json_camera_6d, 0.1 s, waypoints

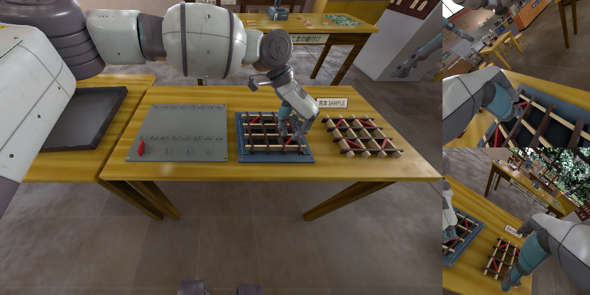R 465 -143 339, 0 61 79, 4 -79 61, 119, tips 21 -14 152, 30 130 154, 6 130 155. L 231 -47 495, 8 63 77, -85 -36 39, 3, tips 21 -42 153, 24 -75 155, 9 -55 86. Base. Head 3 52. Camera 420, 0 -61 -79
{"right": {"position": [0.465, -0.143, 0.339], "rotation": [-0.999, -0.036, 0.026, 0.044, -0.790, 0.612], "gripper": 0.119, "thumb": [0.021, -0.014, 0.152], "index": [0.030, 0.130, 0.154], "middle": [0.006, 0.130, 0.155]}, "left": {"position": [0.231, -0.047, 0.495], "rotation": [-0.527, 0.685, -0.503, -0.846, -0.364, 0.390], "gripper": 0.003, "thumb": [0.021, -0.042, 0.153], "index": [0.024, -0.075, 0.155], "middle": [0.009, -0.055, 0.086]}, "base": [0.000, 0.000, 0.000], "head": [0.045, 0.909]}

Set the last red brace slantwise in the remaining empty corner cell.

{"right": {"position": [0.463, -0.143, 0.338], "rotation": [-0.999, -0.035, 0.029, 0.045, -0.788, 0.614], "gripper": 0.119, "thumb": [0.021, -0.014, 0.152], "index": [0.030, 0.130, 0.154], "middle": [0.006, 0.130, 0.155]}, "left": {"position": [0.182, -0.052, 0.485], "rotation": [-0.536, 0.684, -0.495, -0.839, -0.366, 0.402], "gripper": 0.004, "thumb": [0.021, -0.041, 0.153], "index": [0.023, -0.075, 0.155], "middle": [0.009, -0.055, 0.089]}, "base": [0.000, 0.000, 0.000], "head": [0.038, 0.909]}
